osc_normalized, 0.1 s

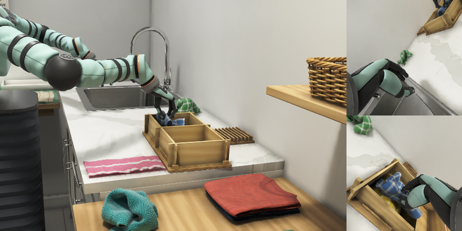R 566 -281 91, 1 0 -100, 100 -5 1, 2, tips 13 37 102, 18 49 104, 4 52 104. L 450 180 124, 20 -7 -98, -92 34 -21, 27, tips 12 -19 105, 18 -58 105, 3 -58 105. Base. Camera 167 -1450 443, 33 90 -27, 94 -34 3

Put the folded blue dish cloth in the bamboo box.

[-0.007, -0.007, -0.013, -0.002, 0.033, 0.000, 1.00, 0.000, 0.000, 0.000, 0.000, 0.000, 0.000, 0.000, 0.000, 0.000, 0.000, 0.000, 0.000, 0.000, 0.000, 0.000, 0.35, 0.000, 0.000, 0.000, 0.000, 0.000, 0.000, 0.000, 0.000, 0.000, 0.000, 0.000, 0.000]
